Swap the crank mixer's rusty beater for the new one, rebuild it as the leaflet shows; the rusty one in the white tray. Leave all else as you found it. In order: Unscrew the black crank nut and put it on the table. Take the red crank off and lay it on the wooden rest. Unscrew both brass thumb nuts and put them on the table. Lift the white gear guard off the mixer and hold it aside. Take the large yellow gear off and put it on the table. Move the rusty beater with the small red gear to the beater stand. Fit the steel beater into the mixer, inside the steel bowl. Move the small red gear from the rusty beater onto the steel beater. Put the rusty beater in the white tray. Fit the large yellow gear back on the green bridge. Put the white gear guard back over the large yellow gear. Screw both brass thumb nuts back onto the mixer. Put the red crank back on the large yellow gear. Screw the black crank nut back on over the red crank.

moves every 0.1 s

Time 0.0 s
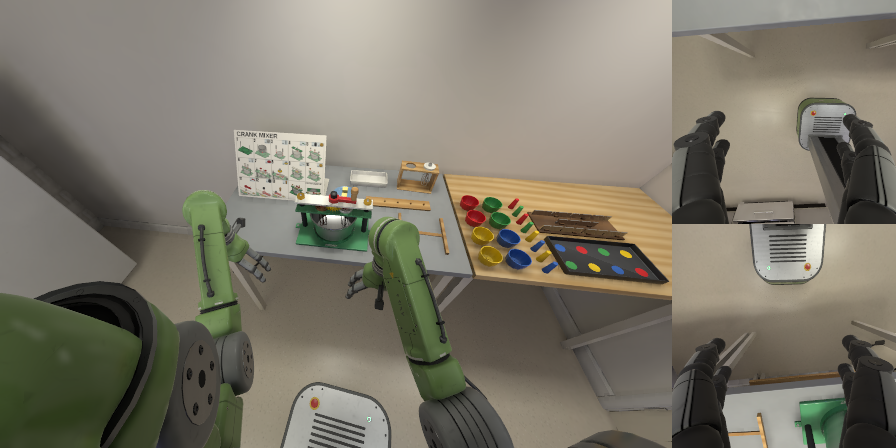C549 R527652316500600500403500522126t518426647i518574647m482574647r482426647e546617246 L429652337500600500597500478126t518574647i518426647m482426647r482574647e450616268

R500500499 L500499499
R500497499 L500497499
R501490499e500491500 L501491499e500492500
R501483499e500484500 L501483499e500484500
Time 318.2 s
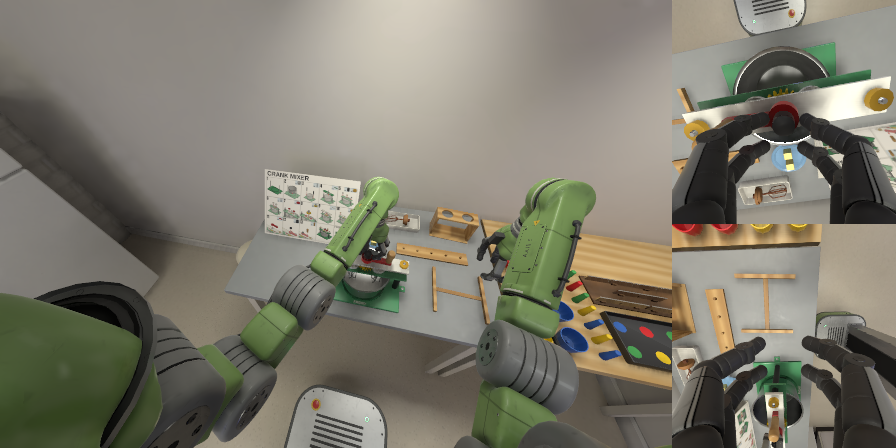C549 R606640330500600501478501402040t519472647i518528647m482528646r482472646e569603266 L527661359500600500405500531033t518525647i518476646m482476646r482524646e483609296

L493500504500446500500
L492499501500446500500
L491499497500446500500
L491499495501446500500e495497495
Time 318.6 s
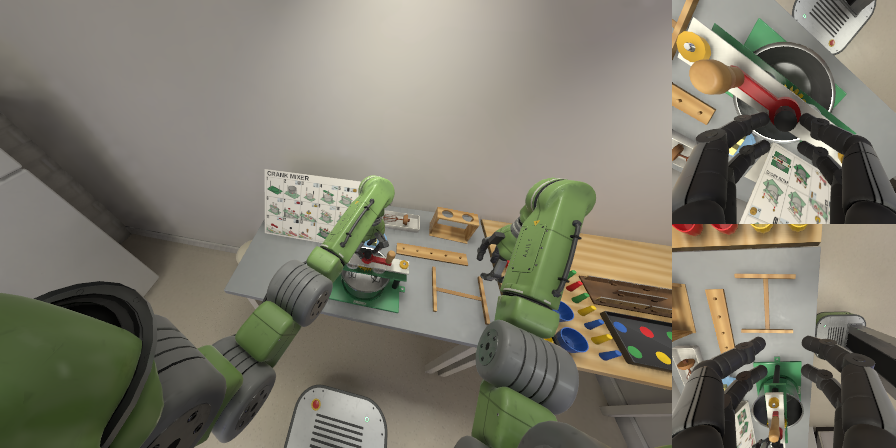C549 R606640330500600501478501402040t519472647i518528647m482528646r482472646e569603266 L524661360499600499412499452033t518525647i518476646m482476646r482524646e482605296

L493499494501446500500
L494499492500447500500e496500495
L495499491500447500500e496504495
Re501501502 L497499491500446500500e497501495
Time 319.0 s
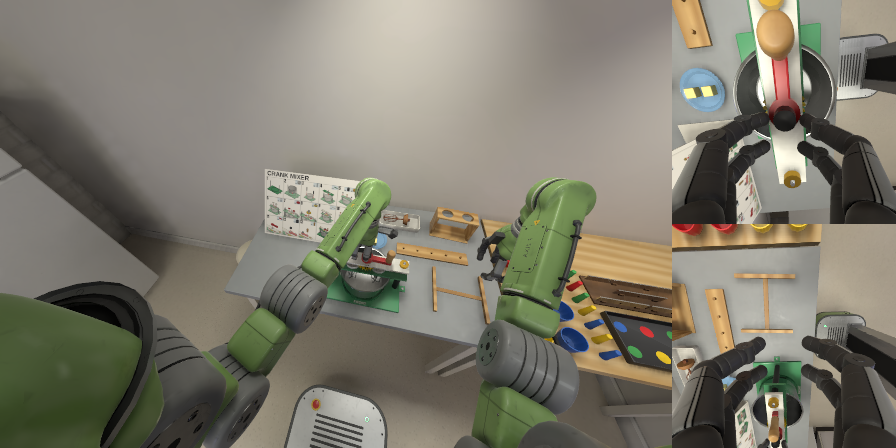C549 R606640330500600501478501402040t519472647i518528647m482528646r482472646e570603266 L522661358499600500466500406033t518525647i518476646m482476646r482524646e480605293

L499500491500446499500e498501495
Re501502502 L501500491500445499500e499500496
L503500491500446500500e501501497
L504500492500446500500e502502498
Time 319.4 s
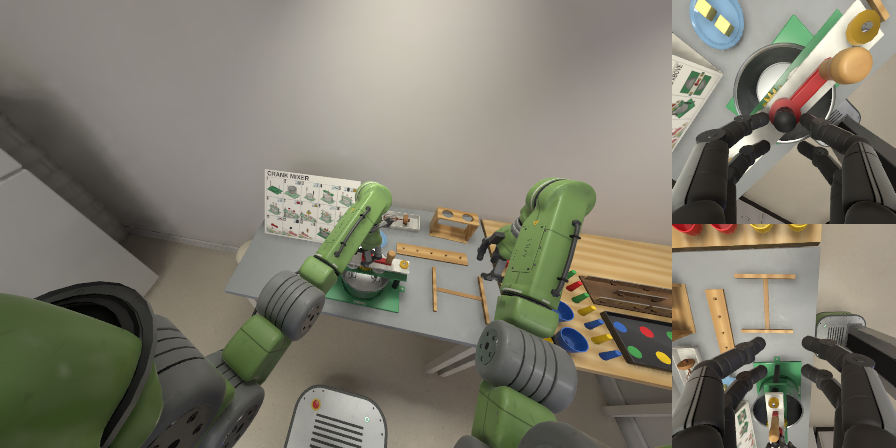C549 R606640330500600501478501402040t519472647i518528647m482528646r482472646e570604266 L523661354500600500555500416033t518525647i518476646m482476646r482524646e479605290

L504501494500450500500e502502499
L502500497500469500500
L500500498500489500500
Re500496501 L499499499e501501501
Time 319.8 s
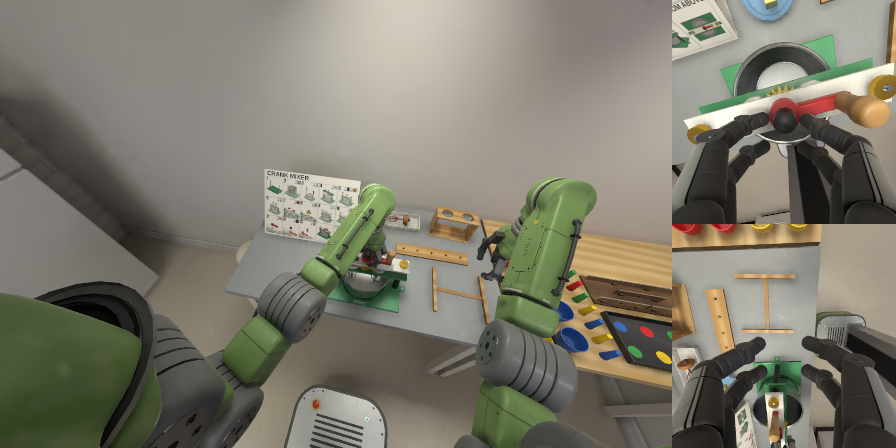C549 R606639330500600501478501402040t519472647i518528647m482528646r482472646e570603266 L524661352500600500587500451033t518525647i518476646m482476646r482524646e479605290

hold
hold
L498500499500502500500t500496500i500502501m500503500r500498500
L498500499500503500500t500491500i500507501m500508500r500492500
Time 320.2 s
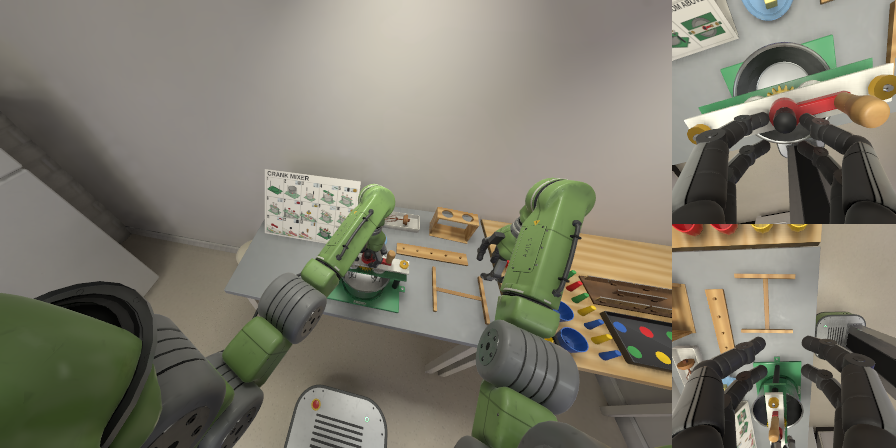C549 R606640330500600501478500402040t519472647i518528647m482528646r482472646e569603266 L524662352500600500587500450032t518524647i518476646m482476646r482524646e479606290

L499499499500504500500i500508500r500492500
L499499499500504500500t500495498i500507498m500507498r500493498
L498499500500504500500t500491496i500513495m500512495r500488495
L497499500500508500500t500486493i500521490m500518491r500482491
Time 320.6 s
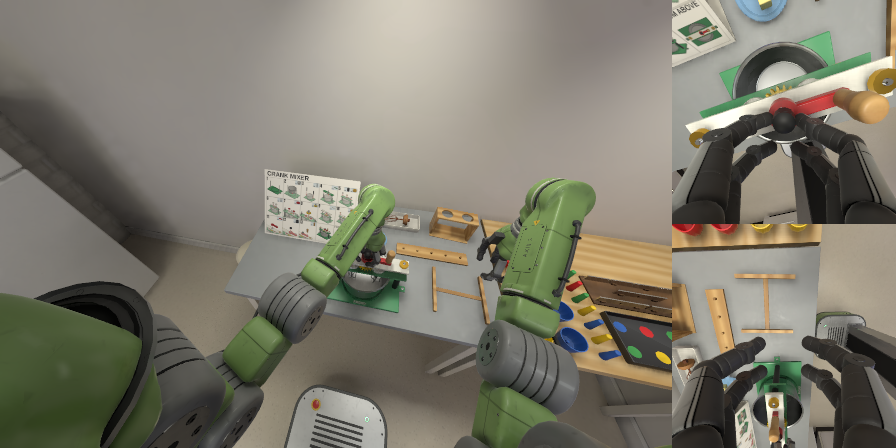C549 R606640330500600501478501402040t519472647i518528647m482528646r482472646e569603266 L524662352500600500584500445021t518518646i518481646m482486645r482514645e479606290

L495499502500525500500t500485494m500516493r500484493
L494499504500544499500t500483494i500522491m500512496r500488496
L494498506500552499500m500509497r500491497
L495498507500554500500
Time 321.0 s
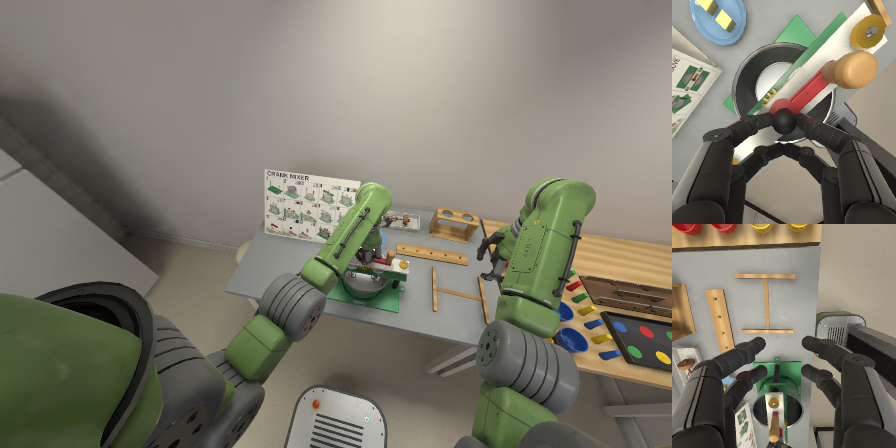C549 R606640330500600501478501402040t519472647i518528647m482528646r482472646e569603266 L523662354500600499542499409019t518517647i518482646m482495642r482506642e479609291

L497499507501554500500
L498499508501554500500
L500499508500554500500e505509510
L501499507500554500500
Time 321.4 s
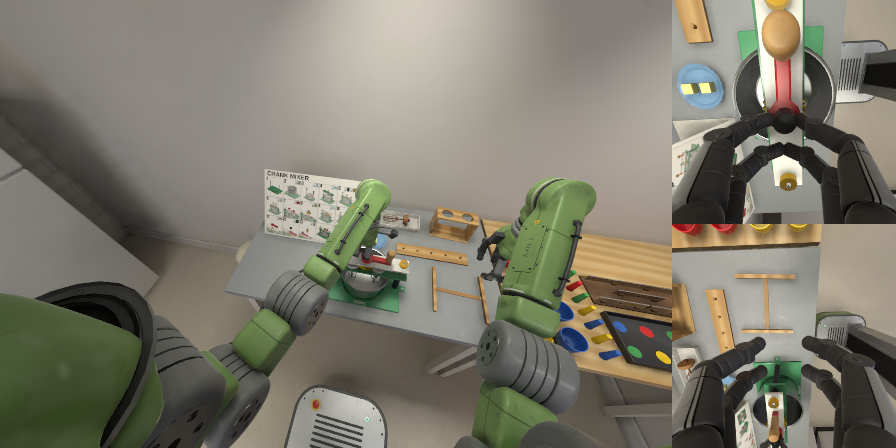C549 R606639330500600501478501402040t519472647i518528647m482528646r482472646e569602266 L523661358499600500461499408019t518518647i518482646m482495642r482506642e480611295

L503499507500554500500
L504499506500554500500
L505499504500554499500
L506499503500554499500
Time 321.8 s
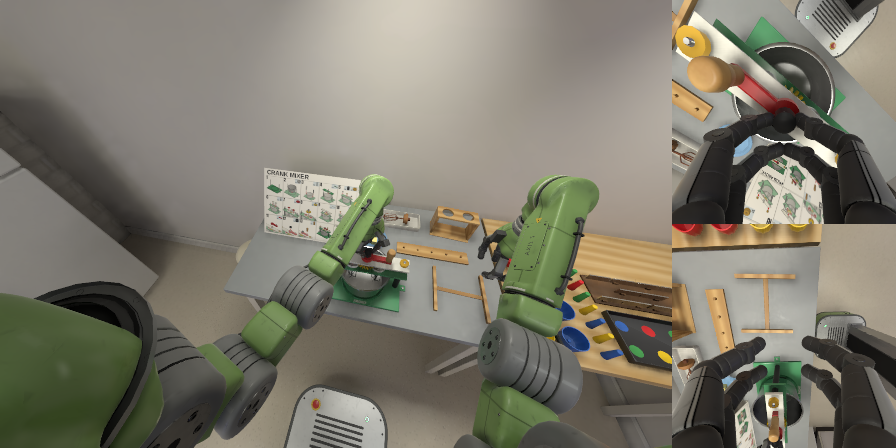C549 R606638330500600501478501402040t519472647i518528647m482528646r482472646e569602266 L525660360500600499406499466019t519517647i518482646m482495642r482506642e483613298

L507499501501554500500
L507499499501554500500
L507499498500554499500
L506499496500554499500
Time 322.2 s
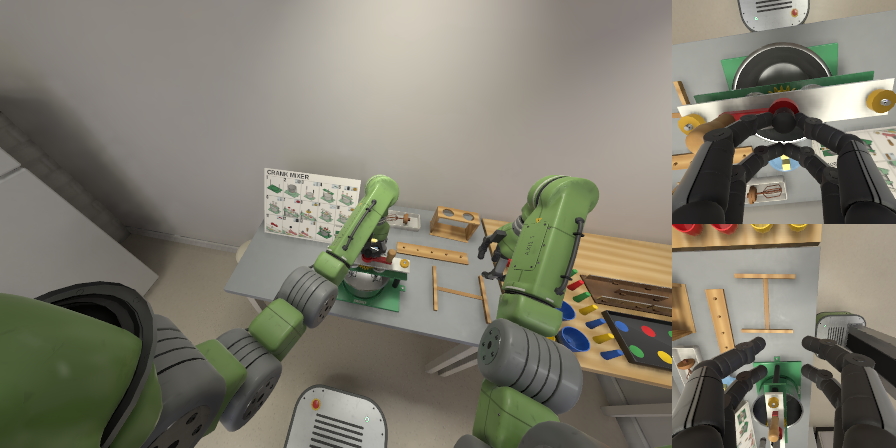C549 R606638330500600501478501402040t519472647i518528647m482528646r482472646e570602266 L528660360500600500411500546019t519517647i518482646m482495642r482506642e485615299

L506499494500554500500
L505499493500554500500
L503499492500554500500
L502499492500554500500
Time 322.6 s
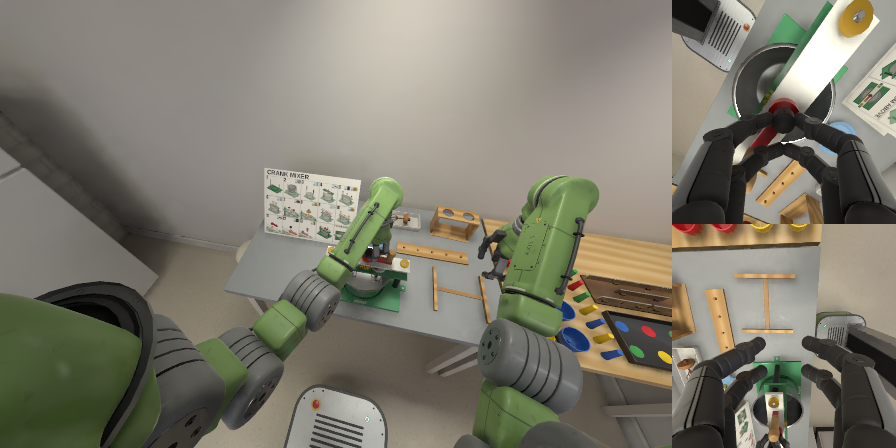C549 R606638330500600501478501402040t519472647i518528647m482528646r482472646e570602266 L531660357499600500473500596019t519517647i518481646m482495642r482506642e486618297

L500499491500554499500
L498499491500554499500e497504495
L497499491500555500500t500485493i501524490e497500495
L495499491500555500500
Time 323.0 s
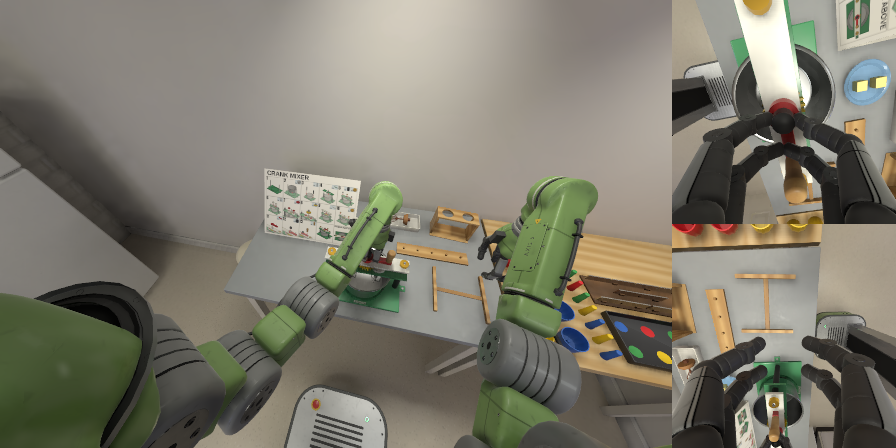C549 R606639330500600501478501402040t519472647i518528647m482528646r482472646e569602266 L530661354500600500552500585019t518516647i518481646m482495642r482506642e485622295

L494499493500554500500
L492499494500554500500
Re501501502 L491499496500554500500e496503498
L492499497500550500500i501523490
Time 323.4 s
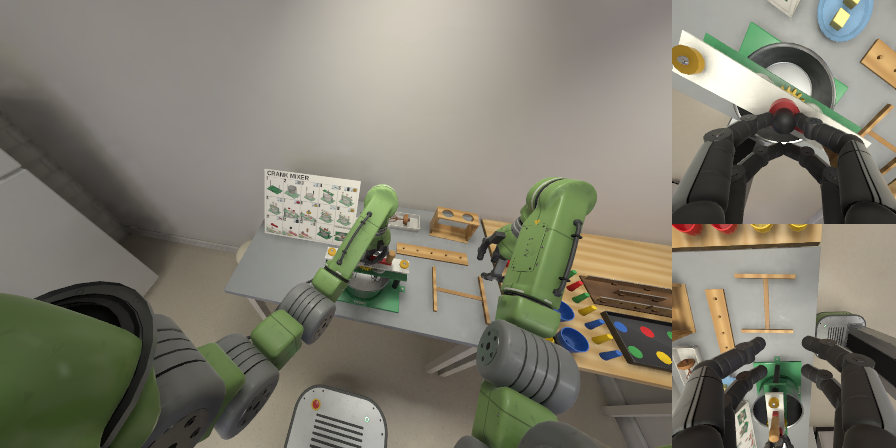C549 R606639330500600501478500402040t519472647i518528647m482528646r482472646e569603266 L528662352500600500596500529019t519517646i518482646m482495642r482506642e483624293

L494499498500531500500
L497499499500511500500i501523490
Li501522490
Li501522490
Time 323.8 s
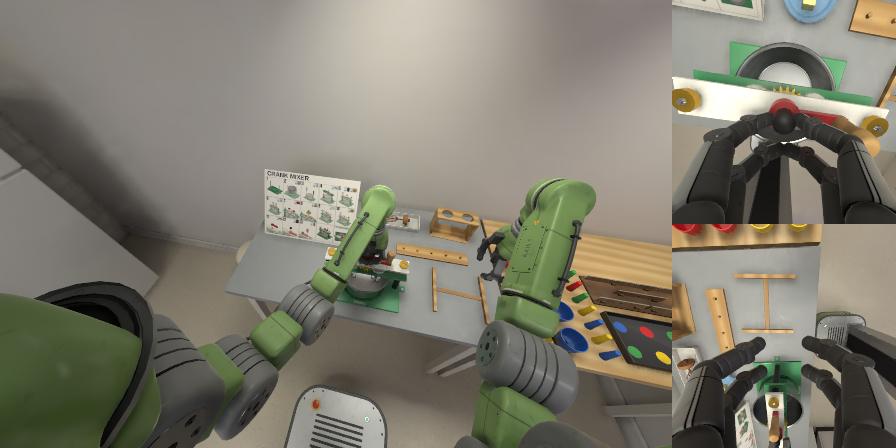C549 R606640330500600501478501402040t519472647i518528647m482528646r482472646e569603266 L526662352500600500600500491019t519517646i518482646m482495642r482506642e483626293

Lt500488495i501517494m500507497r500493497
L499499498500498500500t500496498i500506498m500502499r500498499
L499499498500496500500t500501500i500499500m500499500r500501500
L499499500500496500500t500501500i500499500m500499500r500501500
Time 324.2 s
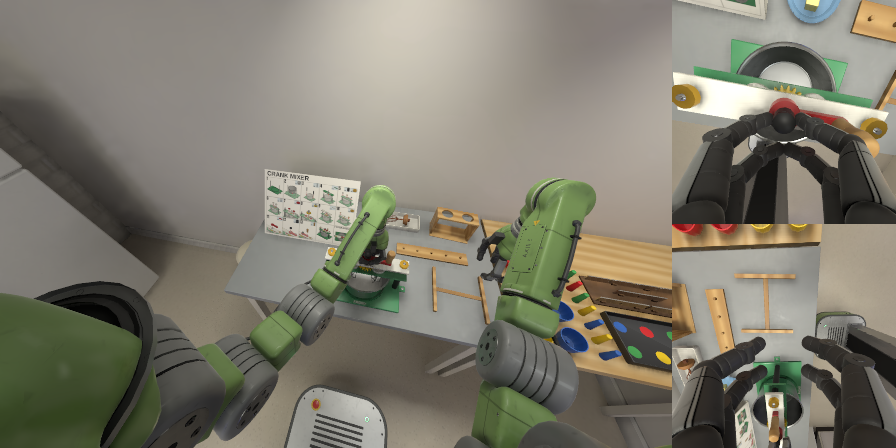C549 R606640330500600501478501402040t519472647i518528647m482528646r482472646e569603266 L526662352500600500600500495023t519519647i518480647m482493643r482507642e483625293

L499498501500496500500t500501500i500498500m500498500r500502500
L499498502500496500500t500502500i500498500m500498500r500502500
L500498502500493500500t500505500i500495500m500492501r500508501
L501499503501475500500m500487503r500512503
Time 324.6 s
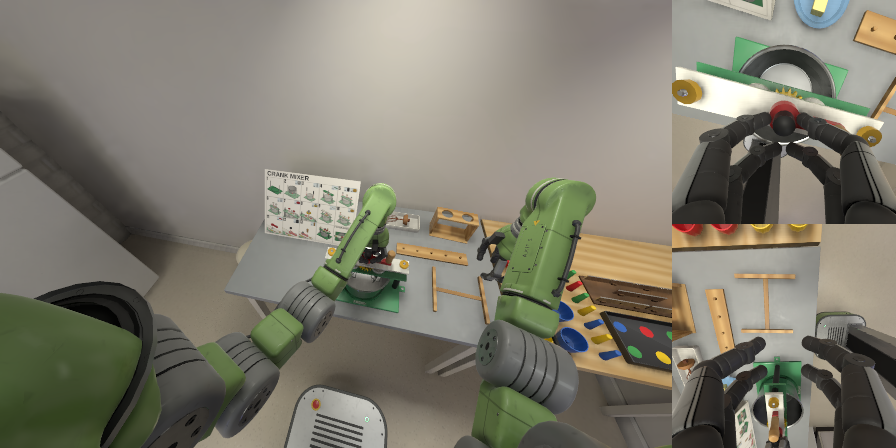C549 R606640330500600501478501402040t519472647i518528647m482528646r482472646e569603266 L527662353500600500600500507030t519522647i518477647m482489643r482512643e483624294

L502499504501456499500i500498500m500487503r500512503
L502499503500448499500m500490503r500509503
L502499502500446500500
L501499502500446500500m500497501r500503501
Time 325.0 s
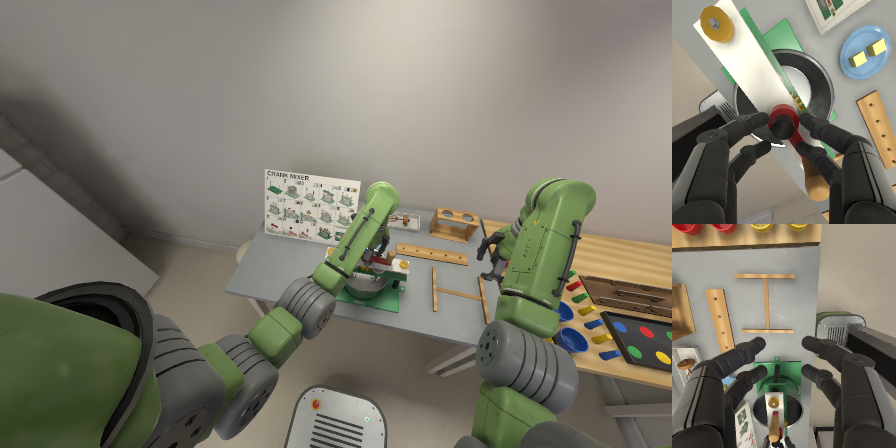C549 R606640330500600501478501402040t519472647i518528647m482528646r482472646e569603266 L528662355500600500565500576033t519524647i518475647m482477646r482523646e484621295

L501499502500446500500
L500499503500446500500m500499500
L500499503500446500500r500501500
L499499503500447500500
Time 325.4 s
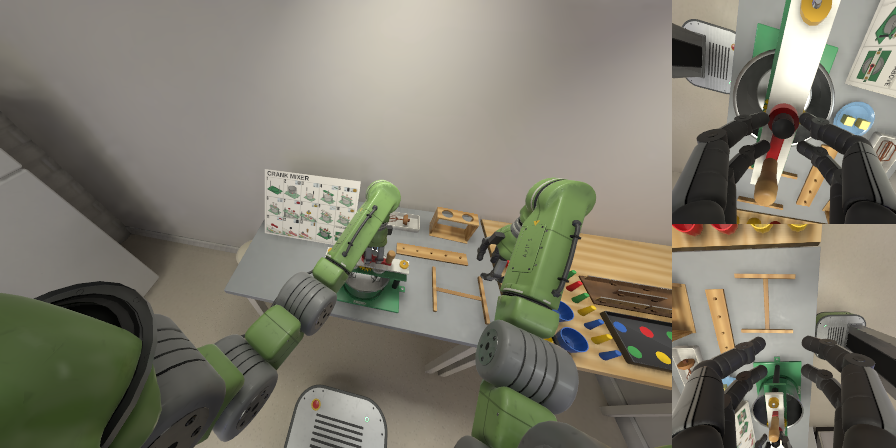C549 R606640330500600501478501402040t519472647i518528647m482528646r482472646e569603266 L529662356500600500488500599033t519524647i518476647m482476647r482524646e484616295

L498499503501447500500e500495503
L497499502501446500500
L496499502500446500500
L496499503500446499500
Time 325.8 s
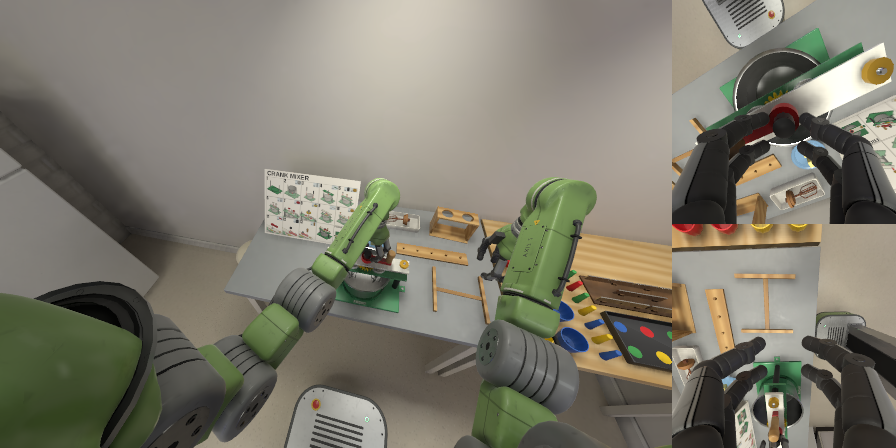C549 R606639330500600501478501402040t519472647i518528647m482528646r482472646e569603266 L528661358500600500419500559033t519524647i518476647m482476646r482524646e484612296

L495499505500446500500
L494499505500446500500
L493499504500446500500
L491499501500446500500
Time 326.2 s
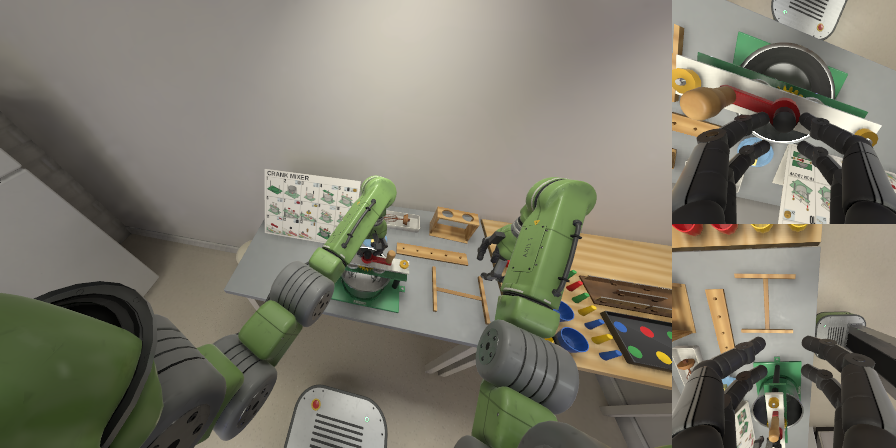C549 R606639330500600501478501402040t519472647i518528647m482528646r482472646e569603266 L526661360499600499402499481033t519524647i518476647m482476646r482524646e483607297

L491499498501446500500
L492499495501446500500
L493499493500446499500e495497495
L494500492500446499500e496503495
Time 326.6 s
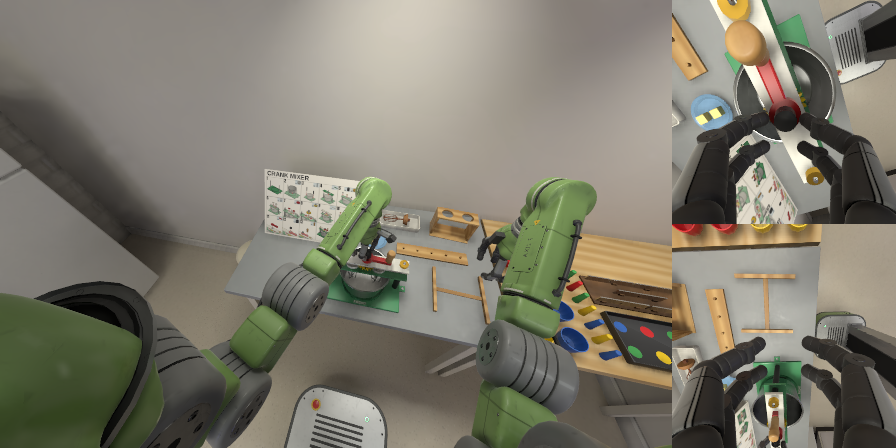C549 R606639330500600501478501402040t519472647i518528647m482528646r482472646e570603266 L523661358500600500447500415033t519524647i518476647m482476646r482524646e480604294

Re501501502 L495500491500447500500e497501495
Re501502502 L497499491500446500500e498499495
Re501503502 L499499491500446500500e499499496
L501500491499446500500e500501496
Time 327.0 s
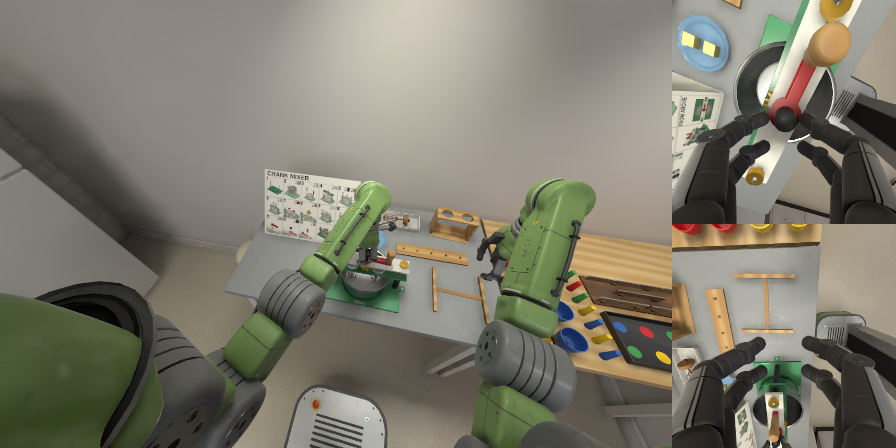C549 R606640330500600501478501402040t519472647i518528647m482528646r482472646e570604266 L522662355500600500517500401033t519524647i518476647m482476646r482524646e479605291

Re501501502 L503500491500446500500e500500497
L504501492500446500500e501502497
L504501494500450500500e502500499
L502500496500469500500e501499500
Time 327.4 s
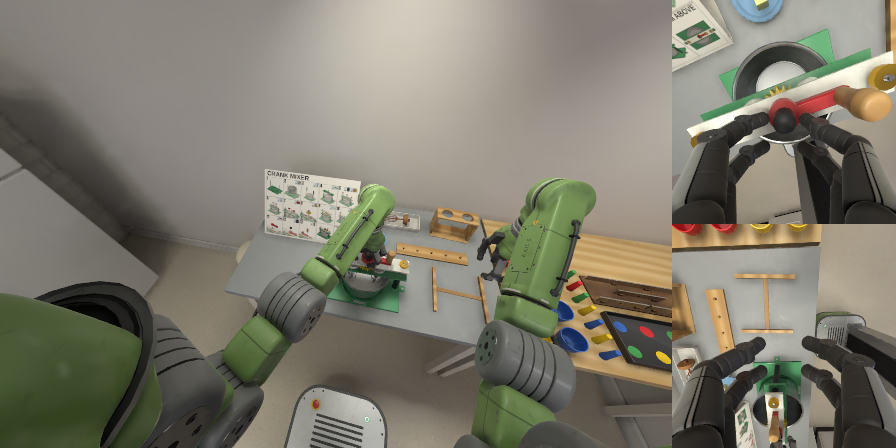C549 R606640330500600501478501402040t519472647i518528647m482528646r482472646e570604267 L524662352500600500582500443033t519524647i518476647m482476646r482524646e479605290

L500499498500489500500
hold
hold
L498499499500502499500t500497500i500503500m500503500r500498500
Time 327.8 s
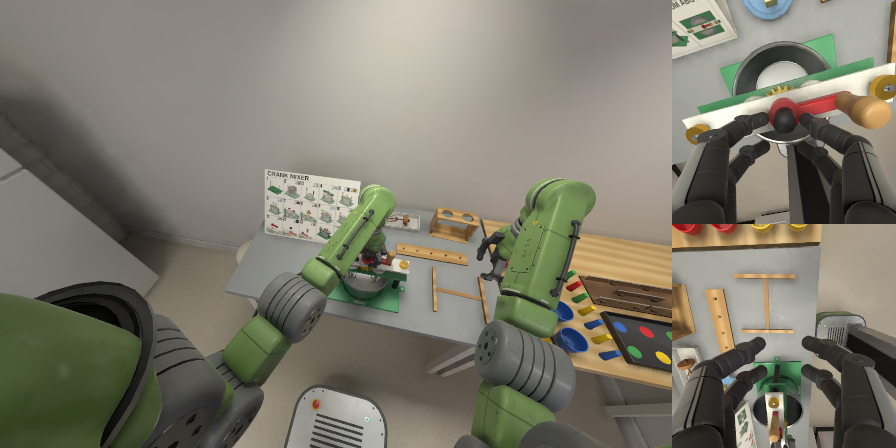C549 R606640330500600501478501402040t519472647i518528647m482528646r482472646e570604266 L524662352500600500587500451032t519524647i518476647m482476646r482524646e479605290

L498499499500503499500t500491500i500508500m500508500r500492500
L498499500500504500500t500496500i500503500m500503500r500497500
L498499500500504500500t500495498i500508498m500508498r500492498
L498500499500504500500t500490495i500515494m500514494r500485494
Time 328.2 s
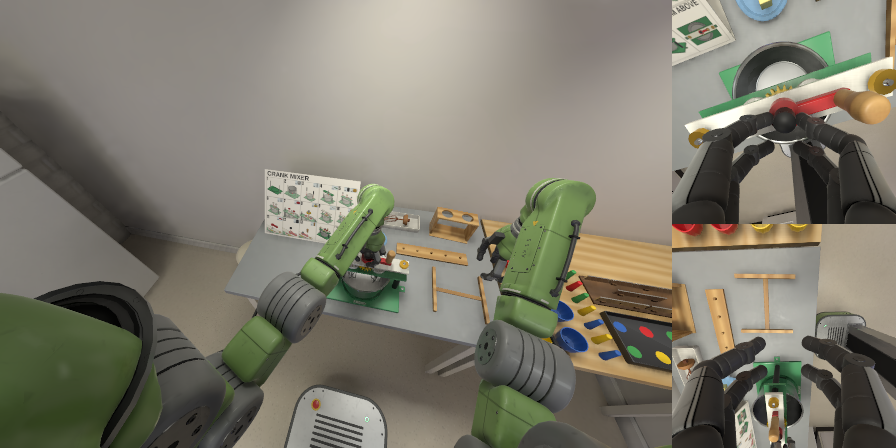C549 R606640330500600501478501402040t519472647i518528647m482528646r482472646e570604267 L524662352500600499584499446021t519519646i518482646m482483646r482517646e479606290

L498500500500508500500t500484493i500523490m500522490r500478490
L496499502501525500500i500521491m500517493r500483493
L494499504501544500500t499485494i500522491
L494499506500552500500t499484494
